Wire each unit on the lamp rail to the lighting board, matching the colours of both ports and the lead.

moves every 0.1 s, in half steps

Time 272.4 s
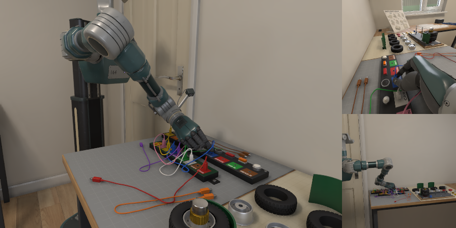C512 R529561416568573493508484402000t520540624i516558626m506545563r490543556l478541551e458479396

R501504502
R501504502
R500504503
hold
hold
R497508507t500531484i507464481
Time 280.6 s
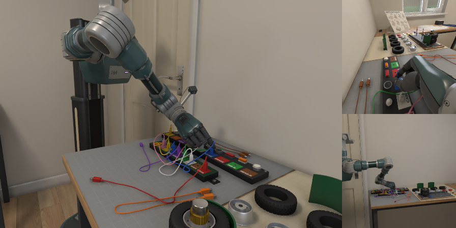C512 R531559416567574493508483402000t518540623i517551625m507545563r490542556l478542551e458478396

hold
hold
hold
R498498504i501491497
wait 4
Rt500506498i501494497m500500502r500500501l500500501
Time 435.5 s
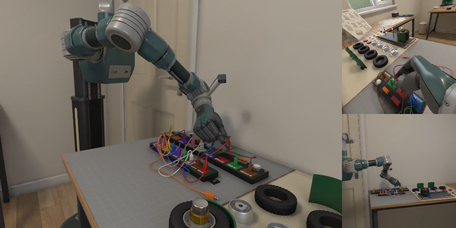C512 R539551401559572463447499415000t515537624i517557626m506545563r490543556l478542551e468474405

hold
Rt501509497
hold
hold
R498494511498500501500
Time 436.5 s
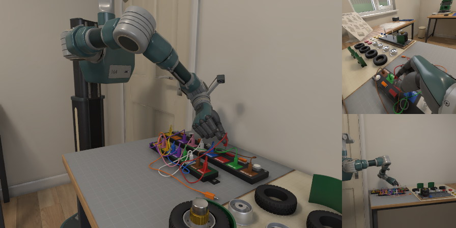C512 R539551408556572460448493415000t516537624i516557626m506545563r490543556l478542551e471475409

R498524504e504530502
R497524502
R496522501
R494518499
R495510496
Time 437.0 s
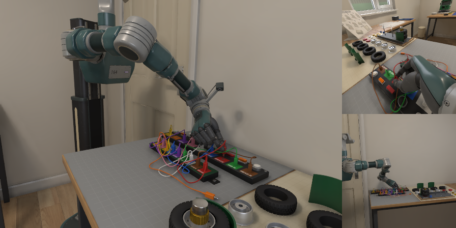C512 R538558408556573459448492415000t516537624i516557626m506545563r490543556l478542551e472481409

R496508498
R497508500t500508498i502490497
R498508501
R500506503
R500506503
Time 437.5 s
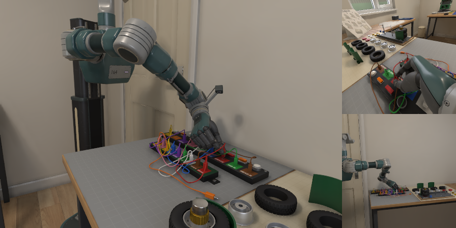C512 R537560407556572459448492415000t516536624i517557626m506545563r490543556l478542551e472482409

R500508503t500511497i501488496
R500508503t500513496i501486495e499522498
R500508503t501515495i502484494e491526491
Rt501517494i503482493e493520493
Rt501518493i503480492
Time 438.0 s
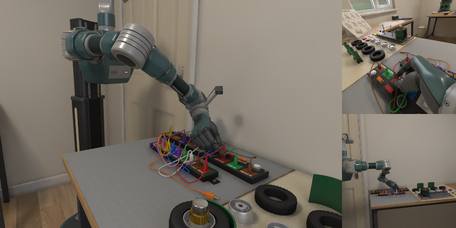C512 R537560407556572459448492415000t517537624i517556626m506545563r490543556l478542551e471485408

Rt501519493
hold
hold
R498506501t502527488i506472486
R497508500t502530486i506469484
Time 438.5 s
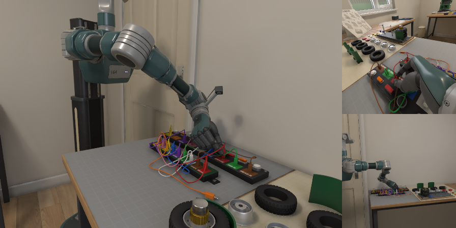C512 R537560407556572459448492415000t516537624i516556626m506545563r490543556l478542551e470485408

R498512501i506469483
R498516504
R498520504
R500520503
R500518503
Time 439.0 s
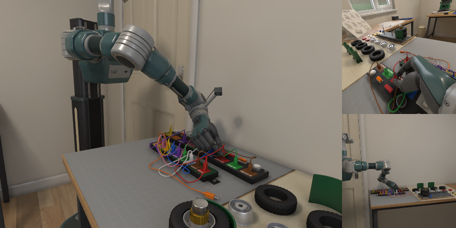C512 R537561407556572459448492415000t518538624i517556626m506545563r490543556l478542551e471486408

R498516504
R497510502
R500504500
hold
R501504502
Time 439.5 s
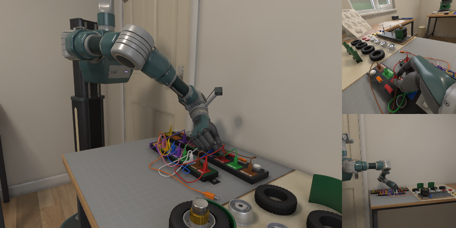C512 R537561407556572459448492415000t517538624i517556626m506545563r490543556l478542551e470486408

hold
hold
R500498503500500500500
hold
hold
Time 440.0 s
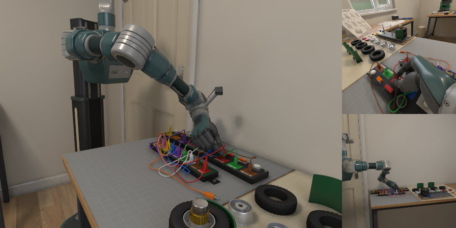C512 R537561407556572459448492415000t516538624i517556626m506545563r490543556l478542551e470485408

hold
R500498503
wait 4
Rt502527488i505472486m500500501r500499501l501499500
Rt500515494i502484493m500501504r500498504l501498503
Rt499501499i500499499m500499508r500498507l501498506
Rt499495500i499505500m500499509r500498508l501498507
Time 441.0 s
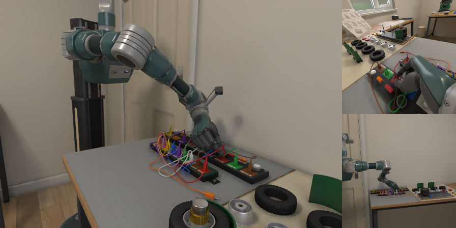C512 R537561407556572459448492415000t516537624i516557626m506545567r490541560l479540554e470485408

Rr500499505
Rt499496500i499504499m500499504r500499503
Rt500499500i500501500m500500502l500500501
Rr500500501
hold
R500496500
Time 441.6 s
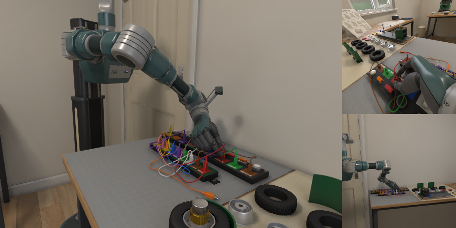C512 R537561407556572459448492415005t515532624i516561626m506544574r490540566l479539559e470485408

R502492499498500501500
R503486500
R503484500
R503486500
R501492502
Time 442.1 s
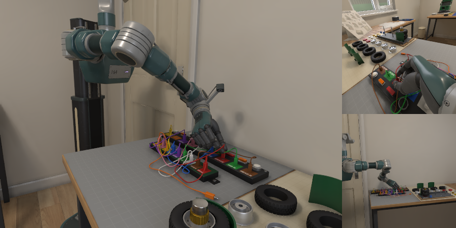C512 R538558407555572459448492415005t515532624i516561626m506544574r490540566l479539559e470484407

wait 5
R498500504
hold
hold
hold
Rt500504500i501494500
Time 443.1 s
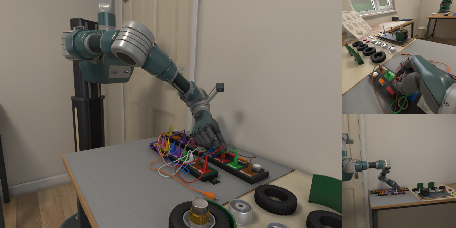C512 R538557407555572459448492415005t515532624i516561626m506544574r490540566l479539559e470483407

hold
Rt500504500i501494500
Rt500504500i500494499
Rt500504500
Rt500501500i500498500
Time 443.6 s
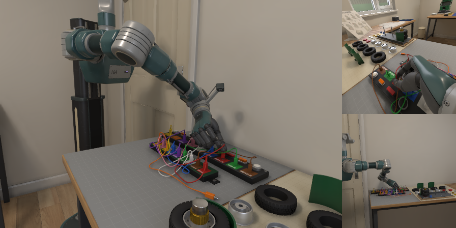C512 R538557407555572459448492415000t515537625i516554626m506544574r490540566l479539559e470483407

Rt500505498i501494498m500500499r500500499
Rt501510497i502488496m500500497r500500497l500500498
R500502503t501511497i502487496l501500497
R500504503503500500500m500500497r500500497
R498508504m500500497r500500497l501501497
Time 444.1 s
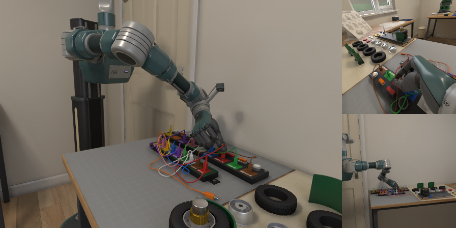C512 R538558407555573459448492415000t515538625i516552626m506544571r490540563l479539557e470484407

R498514504t501512496m500500497r500500497
R498518504i502488496m500500497r500500497l500500498
R498520504m500500497r500500497l500500498
R498520504
Rt499512496m500500497r500501498l500501498
